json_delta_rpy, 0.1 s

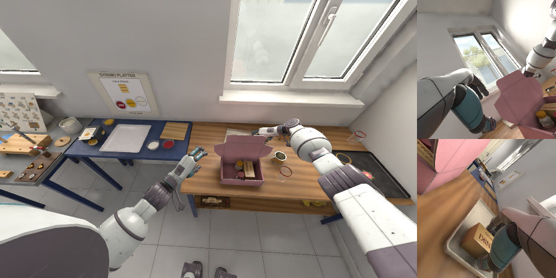R 857 -224 40, 33 14 -93, 5 98 17, 51, tips 21 18 153, 30 89 154, 6 90 154. L 491 121 215, 74 -35 -58, -53 24 -82, 61, tips 21 -17 153, 30 -98 155, 6 -99 155. Base. Head 11 48. Camera 124 14 803, 65 12 -75, 18 -98 0

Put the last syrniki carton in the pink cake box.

{"right": {"position": {"x": 0.0, "y": 0.0, "z": 6.8}, "grip": 0.30}}
